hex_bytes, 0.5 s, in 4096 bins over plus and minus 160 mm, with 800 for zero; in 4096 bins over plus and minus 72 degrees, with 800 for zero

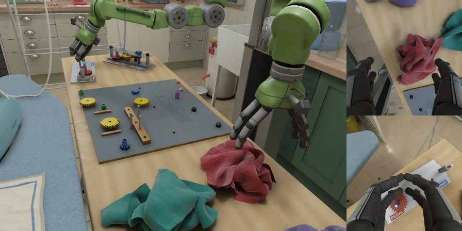R -410 363 1139, -56 82 14, 23 0 97, 0, tips 18 -6 146, 18 7 146, -18 9 147, -18 -11 147. L 231 332 493, 0 100 0, -100 0 -9, 126, tips 18 74 147, 18 -74 147, -18 -74 147, -18 74 147. Base. Camera 454, 2 49 87, 100 -4 0

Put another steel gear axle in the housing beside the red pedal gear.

7E27FC824800800800FF6800800800800800800800800800800800800800800800800800800000800800800800800800800800800800800800800800800
